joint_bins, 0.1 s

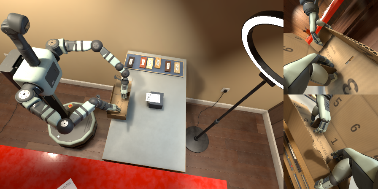R joints 84 30 85 98 56 34 -48, 538 -68 899, 0 0 -100, 96 29 0, 81, tips 13 -7 103, 18 89 104, 4 90 105, -10 91 102. L joints 95 19 43 59 7 -42 -101, 589 97 873, 2 -4 -100, -12 99 -4, 19, tips 13 -29 102, 18 -59 104, 3 -62 104, -11 -57 102. Torso joints 770. Base. Camera 756 -631 2179, -1 50 -86, 99 14 7

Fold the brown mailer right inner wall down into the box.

128 128 128 128 128 128 128 255 128 128 128 128 128 128 128 128 128 128 128 128 128 128 128 128 128 128 128 0 128 129 129 128 127 129 128 128 128 128 128 128 128 128 128 128
